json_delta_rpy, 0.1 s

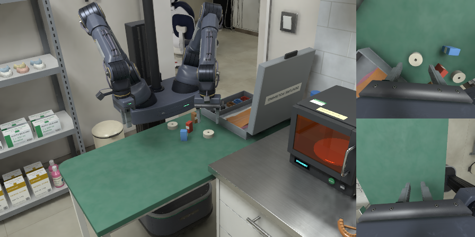R 379 -354 160, 0 0 -100, -100 -1 0, 27. L 458 -4 82, 0 1 -100, -68 -73 -1, 70. Base. Camera 1493 -766 804, -76 44 -48, 53 84 -6

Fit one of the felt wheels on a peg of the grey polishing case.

{"left": {"position": {"x": -1.0, "y": 0.4, "z": -7.6}, "grip": 0.59}}
